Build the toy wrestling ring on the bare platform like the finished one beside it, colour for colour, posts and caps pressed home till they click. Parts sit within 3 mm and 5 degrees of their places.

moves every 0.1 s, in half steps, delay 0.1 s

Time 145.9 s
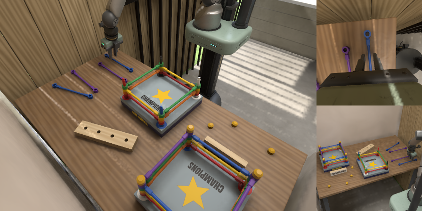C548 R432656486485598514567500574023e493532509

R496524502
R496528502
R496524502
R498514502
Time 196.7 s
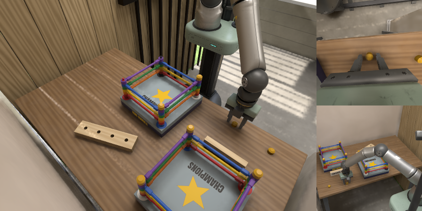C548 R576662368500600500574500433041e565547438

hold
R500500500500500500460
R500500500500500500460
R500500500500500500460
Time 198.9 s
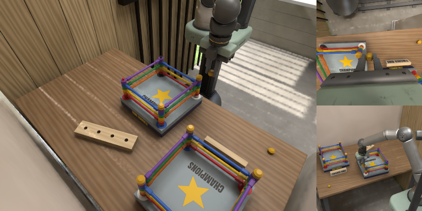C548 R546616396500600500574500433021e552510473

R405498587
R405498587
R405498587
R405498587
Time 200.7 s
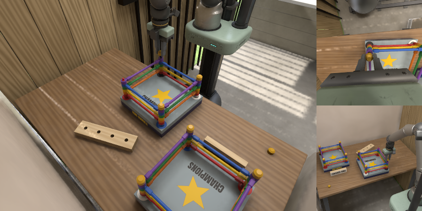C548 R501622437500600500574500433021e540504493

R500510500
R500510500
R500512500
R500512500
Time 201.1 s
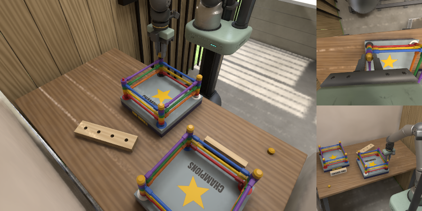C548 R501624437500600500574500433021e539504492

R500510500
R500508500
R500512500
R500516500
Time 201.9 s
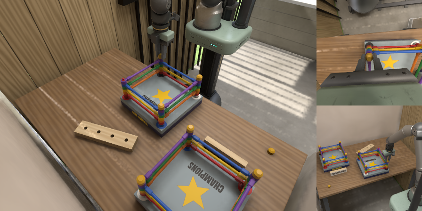C548 R501626437500600500574500433022e538505491

hold
R500510500
R500500500500500498520
R500498500
R500496500500500500500
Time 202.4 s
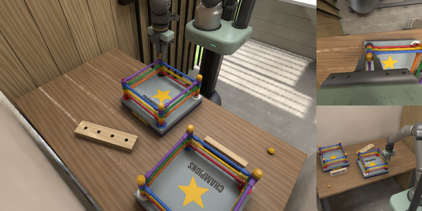C548 R501626437500600500574500433023e538505491

hold
R500496500
R500476500
R500454500
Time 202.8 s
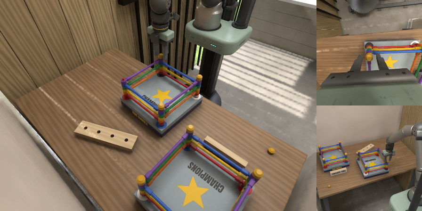C548 R501625437500600500574500433041e538505492

R502450498
R505458493
R524466477
R545474457498500502500
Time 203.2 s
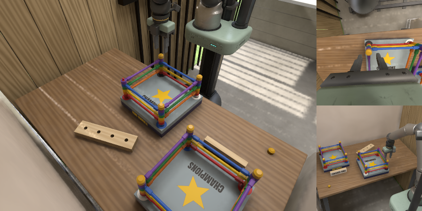C548 R501616437500600500574500433041e542502496

R569492432496500504500
R583506416494498505500
R591512409494498505500
R593512411494498505500
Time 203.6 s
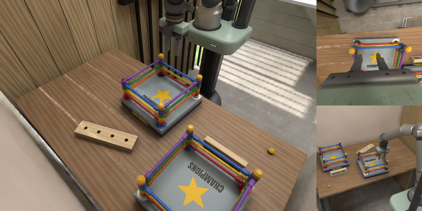C548 R515613423498600497575500433041e547502492

R593512411494500505500
R591512411494500505500
R591512411494498505500
R591510411494498503500e522528443
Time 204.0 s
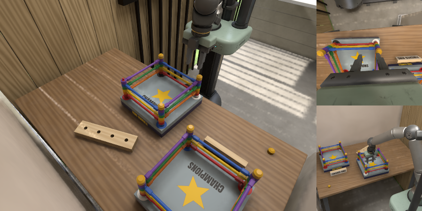C548 R536616403494600494575500434041e552506481

R591510411494500503500e526532441
R591512411492500505500e534536440
R591512411492498505500
R591512411494498505500
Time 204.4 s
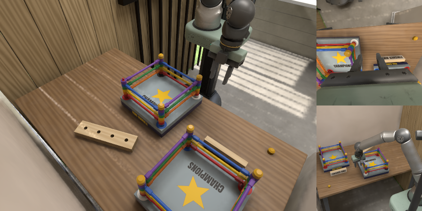C548 R556618384491599490575500434041e558513467

R591512411494498505500
R593512411494498505500
R591510411494500505500
R589512412492500505500
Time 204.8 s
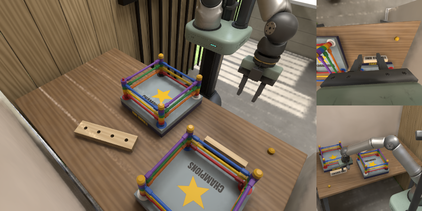C548 R577620364488598486576500435041e569525453

R589518414492498505500
R585528416494498505500
R569556432494498503500
R547584454
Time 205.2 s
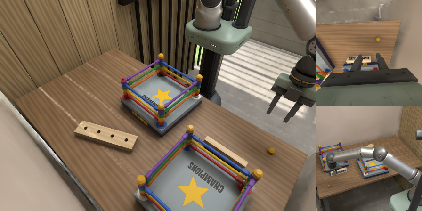C548 R596625345484597482576501435041e582546440

R521606475
R505616489498500500500
R497594494
R495564494
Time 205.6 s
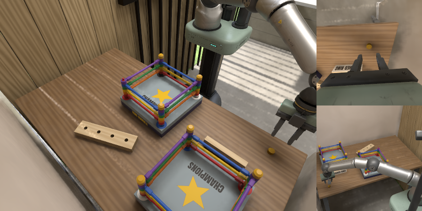C548 R602646339484597481577500436041e588565434

R496532496
hold
hold
hold
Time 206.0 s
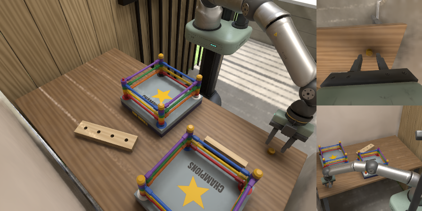C548 R602655338484597480577500436041e588571433

R498514496
R495528492
R493532493
R495526494
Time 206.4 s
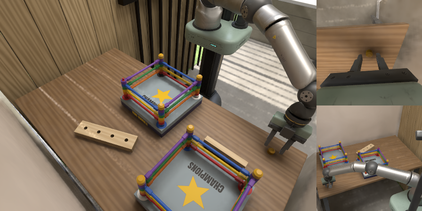C548 R601658337484597480577500436041e588574432

R498514496
hold
hold
R500500500500500500460
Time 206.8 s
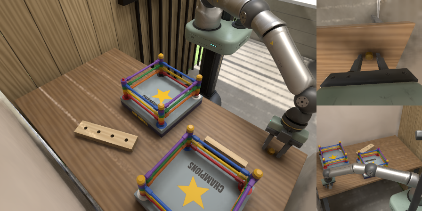C548 R601662337484597480577500436041e588577431

R500502500500500500460
R500500500500500500470
hold
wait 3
R500474500
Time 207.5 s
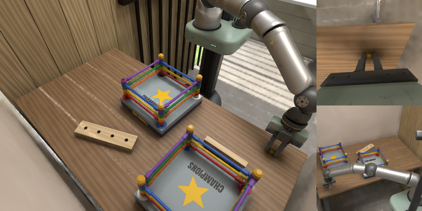C548 R601662337484597480577500436021e588577431

R498446500
R487420506
R467410514
R437422529
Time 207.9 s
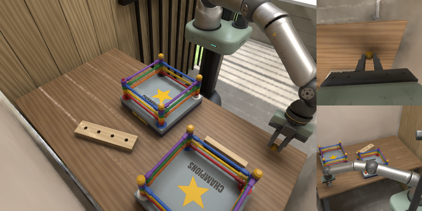C548 R600652337484597480577500436021e587569433

R410446542
R394462546502502500500e433410532
R389466549e431422534
R389470551e436430537
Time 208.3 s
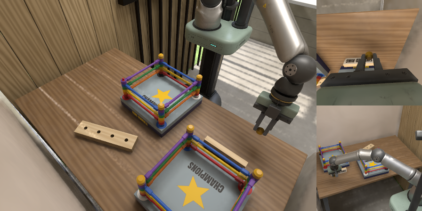C548 R582638345484597480576500435021e575547439

R391470550e440438539
R389470551e442446541
R389470551500502500500e444450542
R389470551e446456542
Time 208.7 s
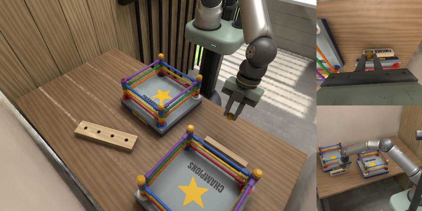C548 R560632355484597480576500435021e562533448

R389470549e446462542
R389470549502502502500e446468542
R391468548e448472542
R391470550e452476542
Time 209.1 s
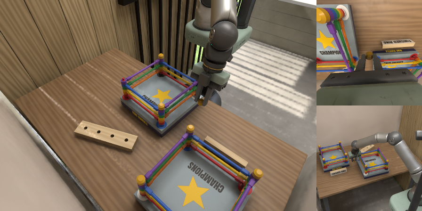C548 R532624367483597480575500434021e550524457

R389470551
R389470551500502498500
R389470549
R389470549
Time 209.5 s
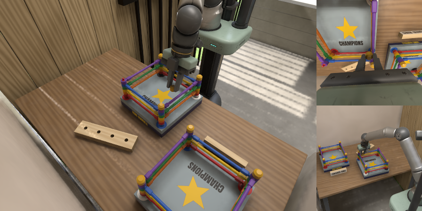C548 R511619377483597481575500434021e539519467

R389470549
R389470551500502502500
R391472550
R394476546
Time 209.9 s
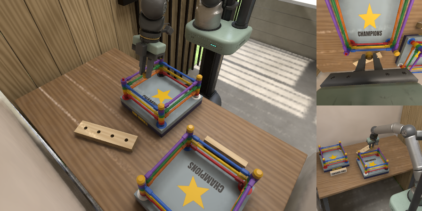C548 R483611389483597481575500433021e529518475

R404490543
R435524529
R468554516
R488560503
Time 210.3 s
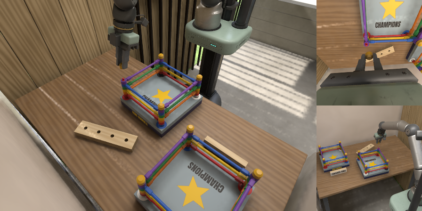C548 R463610398483597481574500433021e521520479

R496550502
R500528500
R502510500
hold
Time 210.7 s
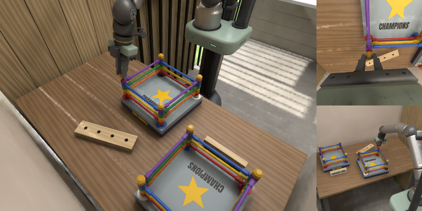C548 R462620398483597481574500433021e518524476

hold
hold
R500504500
R500508500
R500512502
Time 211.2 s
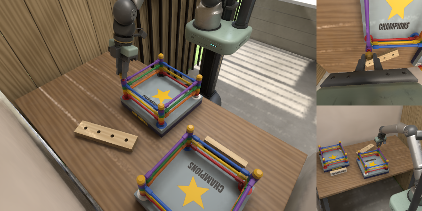C548 R462621399482597481574500433021e518524476

R500510502
R500510500
R500510498
R500510500
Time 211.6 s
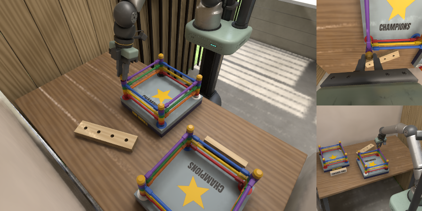C548 R462623399483597481574500433021e517524476

R500508500
R500510500
R500514500
R500518500
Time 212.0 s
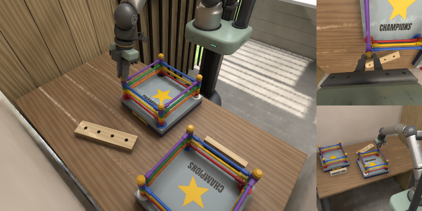C548 R462624399482596481574500433021e517525475

R500522500
R500524500
hold
hold
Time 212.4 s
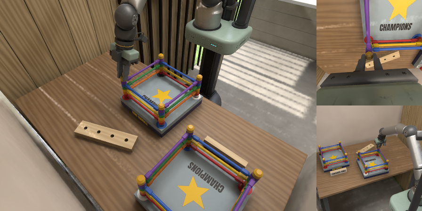C548 R462625399482596480574500433021e517525475

R500510500
R500502500502500498520
R500498500
R500498500500500500500
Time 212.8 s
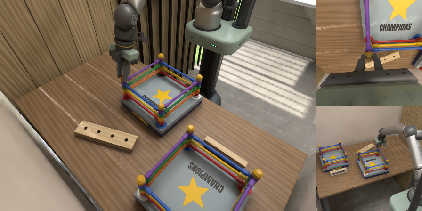C548 R462625399483597481574500433023e517525476

hold
R500496500
R500482500
R502462502500500500538
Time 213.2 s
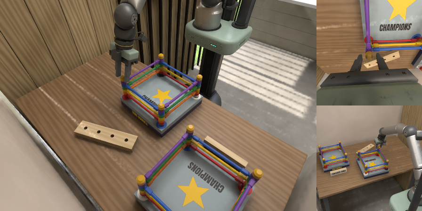C548 R462624399483597481574500433041e517525476

R511444513
R523436528
R533428541
R537430544
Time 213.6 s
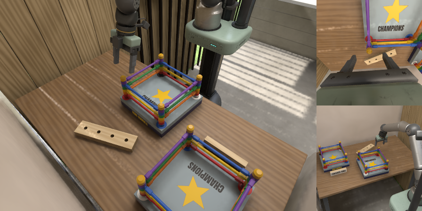C548 R466611403482596480574500433079e522518481

R532444537
R523462524
R509482511
R503494506
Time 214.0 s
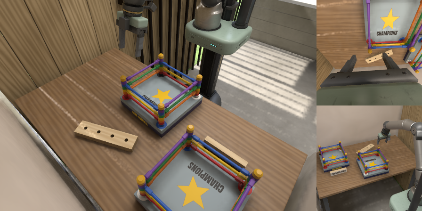C548 R472600410482596480574500433079e530509489

hold
hold
hold
hold
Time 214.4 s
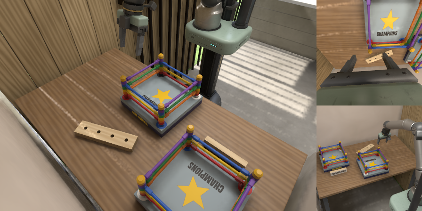C548 R472600410483597481574500433079e530509490

hold
hold
hold
hold
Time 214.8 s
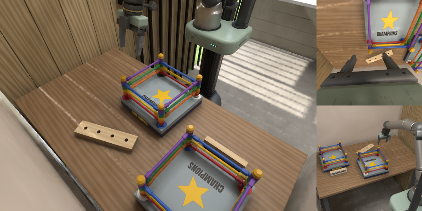C548 R472600410483597481574500433079e530509490

done
